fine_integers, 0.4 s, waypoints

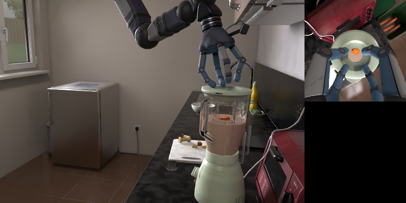R 67 -534 1180, 4 -34 -94, -78 57 -24, 51, tips 0 -32 147, 31 0 146, 0 35 147, -35 0 147. Base. Camera -566 -1031 1271, 59 78 -20, 80 -60 1
6681,-53448,117986,13157,-26847,4995,5103,0,-3196,14680,3118,-13,14641,14,3506,14701,-3510,15,14684,0,0,0

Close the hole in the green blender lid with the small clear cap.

7286,-46377,119683,13100,-26763,5426,6234,0,-3847,14704,3908,-13,14640,14,4006,14701,-3869,15,14666,1,0,0
